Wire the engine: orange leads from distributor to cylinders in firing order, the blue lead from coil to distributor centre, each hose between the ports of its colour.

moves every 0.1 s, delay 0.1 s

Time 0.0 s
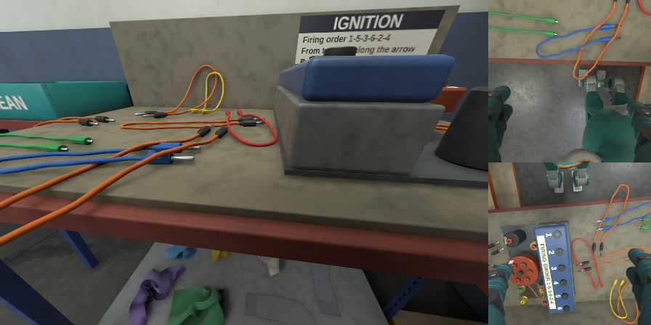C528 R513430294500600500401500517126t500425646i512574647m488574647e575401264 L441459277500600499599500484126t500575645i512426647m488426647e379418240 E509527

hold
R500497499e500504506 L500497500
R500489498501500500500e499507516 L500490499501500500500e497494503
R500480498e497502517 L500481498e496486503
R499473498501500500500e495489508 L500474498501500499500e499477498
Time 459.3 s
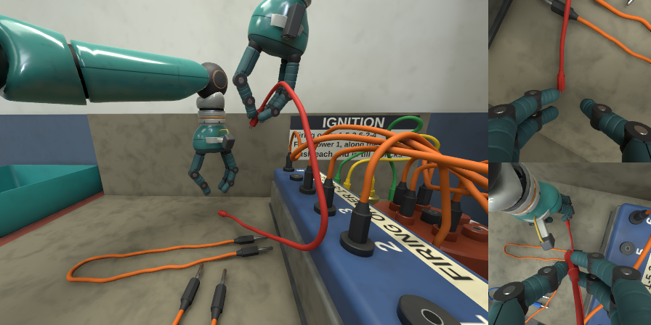C514 R507497323475595520594518528000t500491644i512509647m488507645e589438281 L481540343500600500416500446023t500521645i512480647m488480647e435487284 E496513

R503502503500500500500
hold
Ri500477487
hold
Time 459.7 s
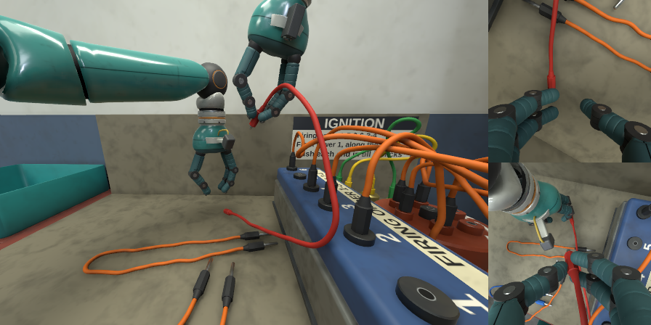C514 R507498323476595520594518528000t500491644i512509647m488507645e589438280 L481541343500600500416500446023t500521645i512480647m488480647e435487284 E496513

hold
hold
hold
hold
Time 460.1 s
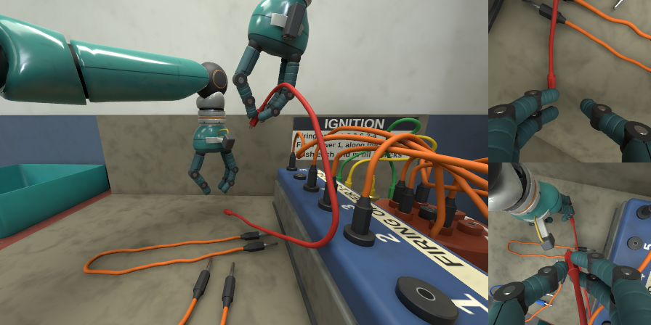C514 R507497323476595521594518528000t500491644i512509647m488507645e589438281 L481540343500600500416500446023t500521645i512480647m488480647e435487285 E496513

hold
R499500499 L499500499
R497500498 L497500498 B502499498
R494500495500499500500 L492500495500499500500 B504497495
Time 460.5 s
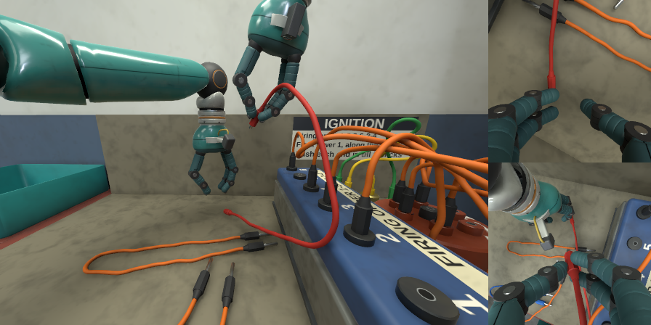C514 R507497323476595521594518528000t500491644i512509647m488507645e589438281 L481540343500600501416500446023t500521645i512480647m488480647e435487284 E496513

R490500493500498500500 L488500492500498500500 B507496492
R487501491500498500500 L486501489500498500500 B510494490
R485500490500498500500 L483500488500498500500 B511493489
R485500490499497500500 L483500488500497500500 B511493488
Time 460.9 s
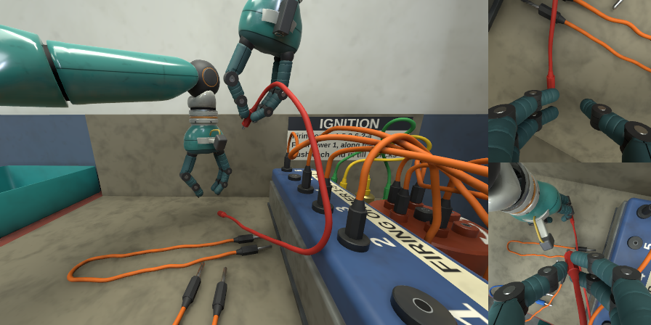C514 R503497320475595521594518530000t500491644i512509647m488507645e587437282 L477540339500600501417501444023t500521645i512480647m488480647e428489283 E496513

R487500489 L484500487 B511494488
R488500490500498500500 L486500488500498500500 B509495490
R491500493 L490500491 B507496493
R495499495 L495500495 B504498496
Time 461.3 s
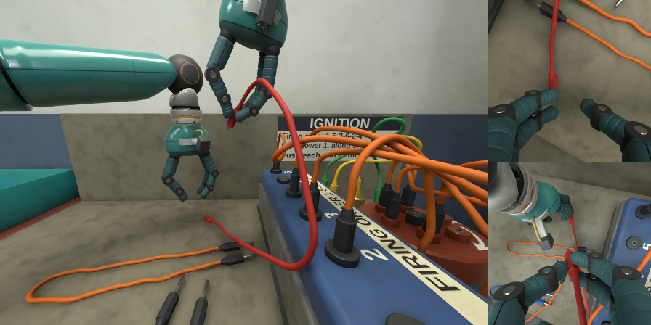C514 R496498315474595519592518534000t500491644i512509647m488507645e583437283 L469540333500600501419501441023t500521645i512480647m488480647e418491280 E496513

Rt500520489i500476486m500486493 L498499498
R499500499
hold
hold
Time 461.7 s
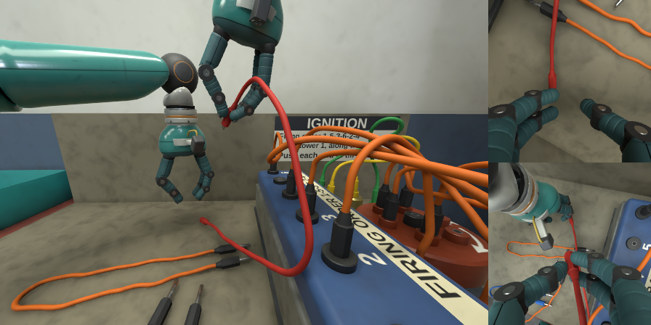C514 R495497315474595519592518534000t500491644i512509647m488507645e582436283 L468540333500600501419501441023t500521645i512480647m488480647e417491280 E496513

hold
L503506504497499498500t500499500m500501500
L507513508493499496500i500501500
L511522513489498494500
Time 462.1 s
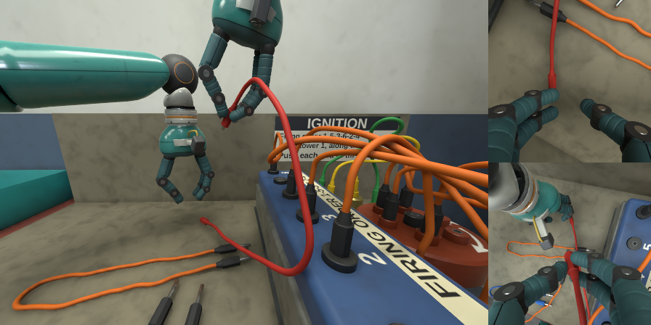C514 R495497315474595519592518534000t500491644i512509647m488507645e582436283 L469541333501600499419501441023t500521645i512480647m488480647e418492280 E496513

L513527515487498493500
L510526510490498494500
L506522503496499497500
L503518499
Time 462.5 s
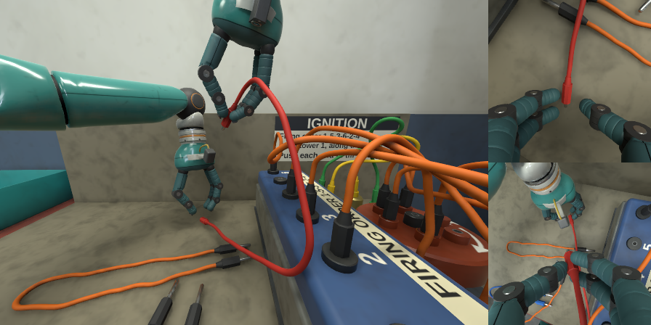C514 R495498315474595519592518534000t500491644i512509647m488507645e582436283 L473551338511598483421498439021t500520645i512481647m488481647e431494282 E496513

L502515498500500500500
L501509499
hold
R500500500
